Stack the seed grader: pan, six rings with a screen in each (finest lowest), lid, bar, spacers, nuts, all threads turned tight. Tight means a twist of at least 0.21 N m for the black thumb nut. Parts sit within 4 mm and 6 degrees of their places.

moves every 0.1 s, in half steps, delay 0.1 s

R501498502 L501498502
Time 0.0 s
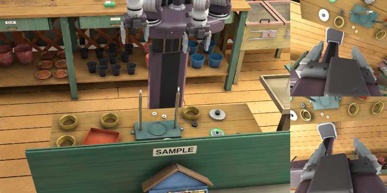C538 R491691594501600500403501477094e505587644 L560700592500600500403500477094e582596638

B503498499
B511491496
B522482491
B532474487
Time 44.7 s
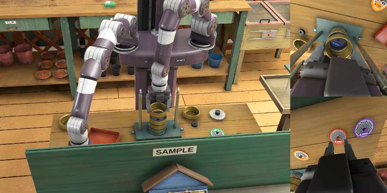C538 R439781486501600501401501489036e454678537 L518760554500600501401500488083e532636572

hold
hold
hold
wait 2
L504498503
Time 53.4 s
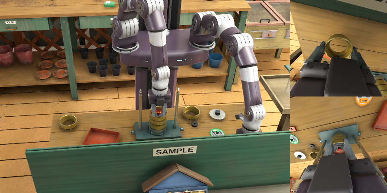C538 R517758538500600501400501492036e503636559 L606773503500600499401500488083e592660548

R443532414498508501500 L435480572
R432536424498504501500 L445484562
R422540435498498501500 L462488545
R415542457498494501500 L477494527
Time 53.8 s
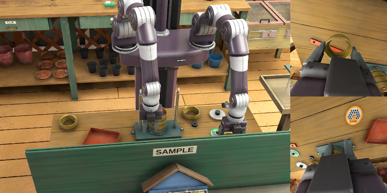C538 R505765520501600501400501496036e494646548 L594769516500600500401500488083e586650551

R410542484498490501500 L490496511
R419538506496488502500
R443528521
R469514519498496501500 L500498504
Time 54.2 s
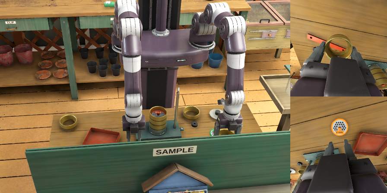C538 R488773517501600501401501489036e484651544 L592769518500600500401500488083e586649551

R488506512
hold
hold
hold
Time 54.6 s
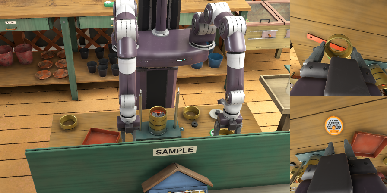C538 R485775519501600500401501488036e483652544 L592769518500600500401500488083e586649551

hold
B500499500
B500491500
B500478500
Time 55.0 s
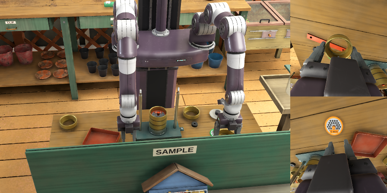C538 R485775519500600500401500488036e481652544 L591769518500600500401500488083e584649551

B500462500
B500450500
B500443500
B500442500
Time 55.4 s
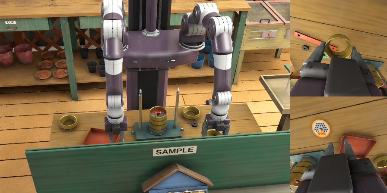C538 R465775516501600500401501488036e462652542 L571769516500600500401500488083e565649549

B500446501
B500457501
B500471500
B500487499
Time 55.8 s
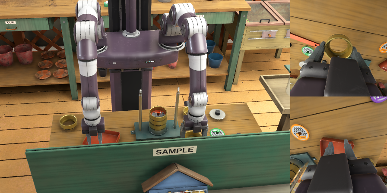C538 R446775514501600500401501488036e444652540 L552769514501600500401501488083e547650547

hold
hold
hold
hold
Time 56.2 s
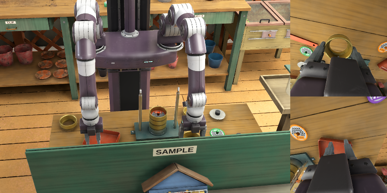C538 R447775514500600500401500488036e443652540 L553769514500600500401500488083e546649547

L494496501
R496498502
hold
hold
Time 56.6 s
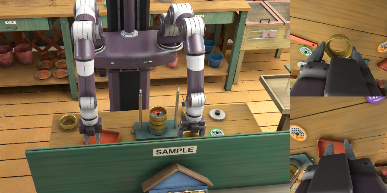C538 R446775514501600500401501488036e443652540 L552769514500600500401500488083e546649547

hold
hold
R486500489 L486490509
R472500474 L470480521500498500500
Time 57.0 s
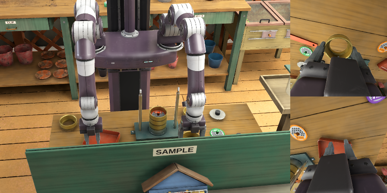C538 R445775513500600500401500488036e442652540 L552768515500600500401500488083e545649547

R452500452 L448464534500496500500
R437500433 L430454547500494500500
R426502425 L421450558
R424504421 L422452564
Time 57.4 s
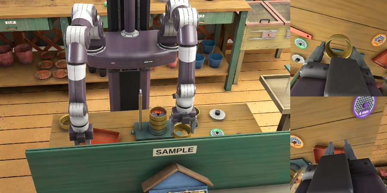C538 R433775500501600501401501488036e434657536 L539760523501600500401501485083e536638552

R426506420 L427456571
R427510422 L431464578501502502500
R436516431 L436476589501504502500
R450522447 L447486592503504501500
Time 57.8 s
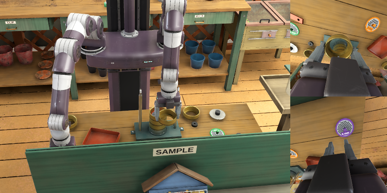C538 R419778484501600501401502488036e425670531 L524753539501600499401501486083e526629561

R469516468 L464496586503504501500
R487508486 L482504573
R498502496 L494506547501502502500
L500502522
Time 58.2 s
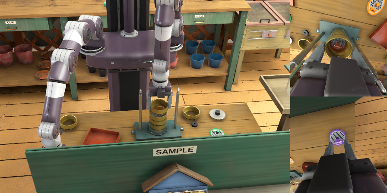C538 R414781479501600500401501488036e423677530 L518753553500600500401500488083e521627566

hold
hold
hold
hold
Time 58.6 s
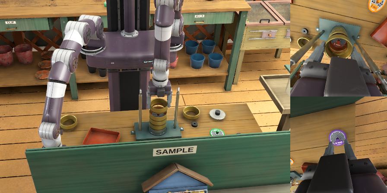C538 R414781479501600500401501488036e423677530 L518753554500600500401500488083e521627566

hold
R504496503 L504500503
R505496502 L504500505
hold
hold
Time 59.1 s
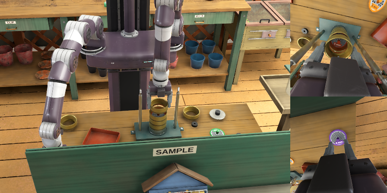C538 R415781479501600500401501488036e424677530 L519753554500600500401500488083e521627566

hold
R502510504 L501506502
R504524505 L500516500
R506534504 L500522500
R504536503 L500522500
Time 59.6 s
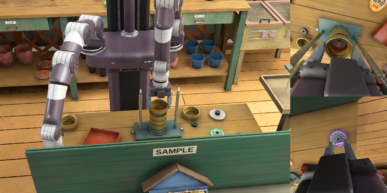C538 R415785479501600500401501488036e424681530 L519756554500600500401500488083e521629563

R502534504 L501518502
R501524502 L502512504
R501510502
hold
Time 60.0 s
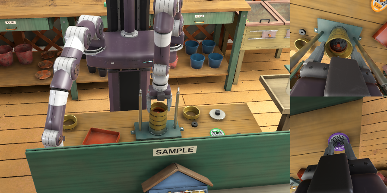C538 R415791479501600500401501488036e424686530 L519759554500600500401500488083e521632562

hold
R501496502501500502470 L502506504500500500511
hold
hold
